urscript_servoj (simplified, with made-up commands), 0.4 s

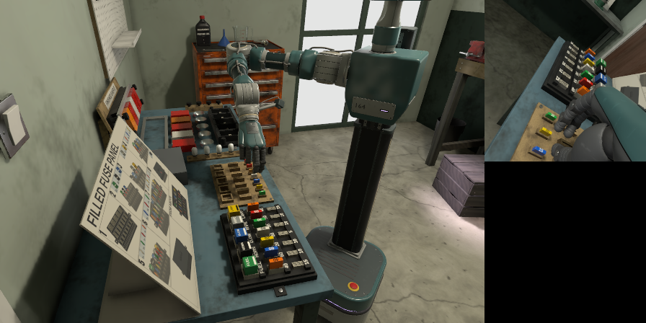R joints 104 78 -112 123 87 -41 -1, 462 -199 79, 6 4 -100, 70 71 7, 14, tips 15 32 124, 24 61 126, 6 61 125, -10 40 66, -21 39 60. Torso joints 643. Camera 1115 226 556, -70 -51 -51, -59 81 0
servoj([1.8105, 1.3683, -1.9533, 2.1478, 1.5254, -0.7081, -0.0171])
rq_move(219)
set_thumb([0.015, 0.032, 0.124])
set_index([0.024, 0.061, 0.126])
set_middle([0.006, 0.061, 0.125])
set_ring([-0.010, 0.040, 0.066])
set_little([-0.021, 0.039, 0.060])
set_torso([0.643])

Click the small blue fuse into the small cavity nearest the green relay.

servoj([1.7638, 1.3810, -1.9673, 2.1240, 1.5851, -0.6666, -0.1621])
set_middle([0.006, 0.061, 0.126])
set_ring([-0.010, 0.040, 0.067])
